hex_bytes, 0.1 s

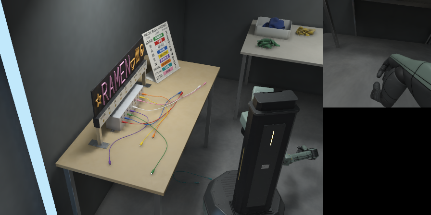R 1126 2088 2210, -39 87 30, 55 -4 84, 6, tips 22 38 128, 24 75 131, 8 52 90, -13 48 80. Base. Camera 2305, 0 59 81, 100 0 0

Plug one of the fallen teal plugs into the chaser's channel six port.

7CC7FC85D800800800F19800800800800800800800800800800800800800800800
